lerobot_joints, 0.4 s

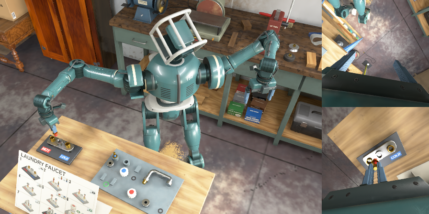R joints 84 120 -79 92 -86 96 -153, 164 -663 142, -1 1 -100, 82 58 0, 11. L joints 7 121 20 113 130 -99 31, 310 354 325, 0 0 -100, 0 100 0, 110. Torso joints 377. Base. Camera 1277 -284 1384, -68 12 -72, 17 98 -1
{"right_j1.pos": 83.5, "right_j2.pos": 120.5, "right_j3.pos": -79.1, "right_j4.pos": 91.9, "right_j5.pos": -86.4, "right_j6.pos": 95.6, "right_j7.pos": -153.2, "right_grip.pos": 10, "left_j1.pos": 6.8, "left_j2.pos": 121.5, "left_j3.pos": 20.0, "left_j4.pos": 113.2, "left_j5.pos": 130.0, "left_j6.pos": -99.4, "left_j7.pos": 30.5, "left_grip.pos": 100, "t1.pos": 377.1, "forward.pos": 0.0, "left.pos": 0.0, "turn_left.pos": 0.0}

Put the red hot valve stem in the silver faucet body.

{"right_j1.pos": 82.8, "right_j2.pos": 120.0, "right_j3.pos": -81.9, "right_j4.pos": 86.0, "right_j5.pos": -86.8, "right_j6.pos": 92.4, "right_j7.pos": -158.9, "right_grip.pos": 0, "left_j1.pos": 6.8, "left_j2.pos": 121.5, "left_j3.pos": 20.0, "left_j4.pos": 113.2, "left_j5.pos": 130.0, "left_j6.pos": -99.4, "left_j7.pos": 30.5, "left_grip.pos": 100, "t1.pos": 376.8, "forward.pos": -0.1, "left.pos": -0.1, "turn_left.pos": 0.0}
